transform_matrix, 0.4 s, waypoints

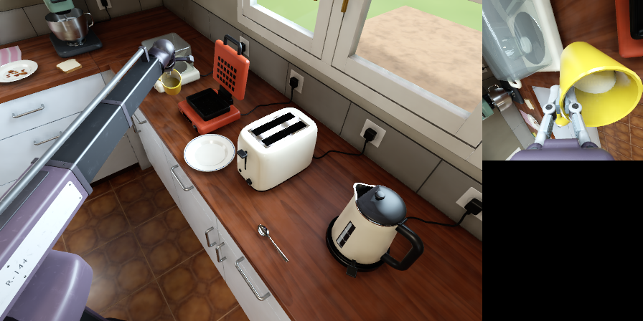R 10 1013 187, -29 56 -78, 36 -69 -63, 4. Camera 508 31 815, -13 65 -75, 98 18 -1
matrix: 0.887 0.358 -0.293 0.010 0.462 -0.689 0.558 1.013 -0.002 -0.630 -0.776 0.187; gripper: 0.004

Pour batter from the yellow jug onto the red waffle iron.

matrix: 0.836 0.361 -0.414 0.079 0.549 -0.549 0.631 1.037 0.001 -0.754 -0.657 0.210; gripper: 0.000
